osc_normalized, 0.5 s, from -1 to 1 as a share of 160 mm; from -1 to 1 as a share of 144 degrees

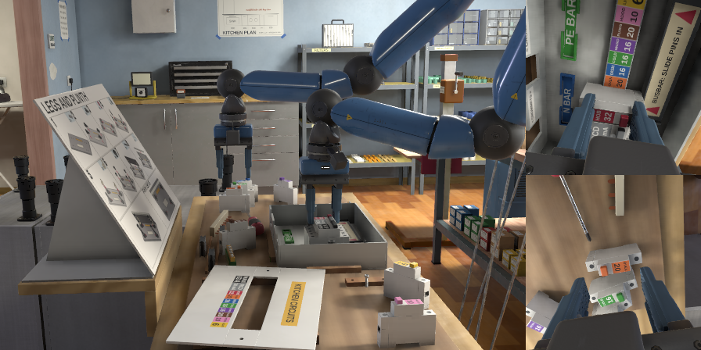R 652 -274 114, 0 0 -100, 100 -4 0, 59. L 473 38 81, 1 1 -100, -100 1 -1, 41. Base. Camera 652 1203 414, -5 -98 -20, -100 5 -1

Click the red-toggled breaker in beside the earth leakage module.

[0.000, 0.000, 0.000, 0.000, 0.000, 0.000, -0.26, 0.001, 0.004, -0.048, 0.000, 0.000, 0.000, 0.34, 0.000, 0.000, 0.000]
